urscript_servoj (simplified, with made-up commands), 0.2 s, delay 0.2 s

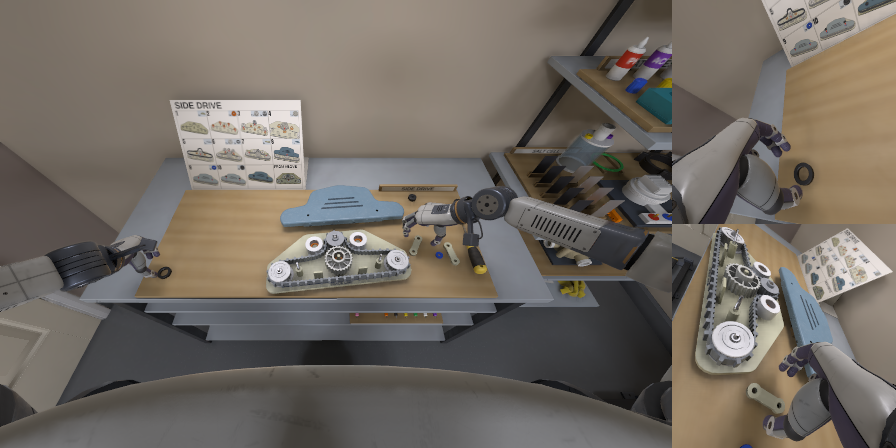R joints 57 61 -82 97 94 -38 -37, 508 -246 73, 0 0 -100, 48 88 0, 62, tips 15 8 124, 24 85 126, 6 86 125, -10 40 66, -21 39 59. L joints 64 90 -103 112 25 -40 86, 420 493 76, 0 -1 -100, -91 -42 0, 48, tips 15 -15 124, 24 -78 125, 6 -78 125, -10 -40 67, -21 -39 59. Torso joints 755. Base. Head 0 54. Camera 123 0 676, 58 0 -81, 0 -100 0
right: servoj([0.9916, 1.0721, -1.4356, 1.6948, 1.6404, -0.6712, -0.6522])
right: rq_move(89)
right: set_thumb([0.015, 0.008, 0.124])
right: set_index([0.024, 0.085, 0.126])
right: set_middle([0.006, 0.086, 0.125])
right: set_ring([-0.010, 0.040, 0.066])
right: set_little([-0.021, 0.039, 0.059])
left: servoj([1.1096, 1.5769, -1.7934, 1.9625, 0.4432, -0.6999, 1.5080])
left: rq_move(128)
left: set_thumb([0.015, -0.015, 0.124])
left: set_index([0.024, -0.078, 0.125])
left: set_middle([0.006, -0.078, 0.125])
left: set_ring([-0.010, -0.040, 0.067])
left: set_little([-0.021, -0.039, 0.059])
set_torso([0.755])
set_base([0.000, 0.000, 0.0000])
set_head([-0.0008, 0.9506])

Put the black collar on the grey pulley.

right: servoj([0.9924, 1.0710, -1.4356, 1.6949, 1.6380, -0.6721, -0.6495])
right: rq_move(90)
right: set_little([-0.021, 0.040, 0.059])
left: servoj([1.0818, 1.5394, -1.8100, 1.9276, 0.3796, -0.6898, 1.5720])
left: rq_move(129)
left: set_thumb([0.014, -0.015, 0.124])
left: set_middle([0.007, -0.078, 0.125])
set_base([0.000, 0.000, -0.0001])
set_head([-0.0027, 0.9503])
